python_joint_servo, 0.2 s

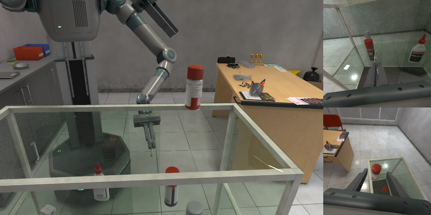R joints 99 -1 -91 77 -104 52 -146, 713 266 1160, 44 56 -70, 79 -62 0, 70. L joints 29 40 -78 89 147 39 97, 647 217 656, 85 -18 -50, -21 -98 0, 7. Torso joints 747. Camera 1392 -116 1233, -81 41 -42, 44 90 2
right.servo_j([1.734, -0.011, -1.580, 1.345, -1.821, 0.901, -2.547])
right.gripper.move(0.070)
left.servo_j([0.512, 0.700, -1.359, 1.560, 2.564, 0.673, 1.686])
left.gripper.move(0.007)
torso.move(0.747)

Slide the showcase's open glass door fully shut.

right.servo_j([1.732, -0.014, -1.580, 1.341, -1.820, 0.900, -2.550])
left.servo_j([0.524, 0.721, -1.356, 1.528, 2.557, 0.632, 1.718])
left.gripper.move(0.000)
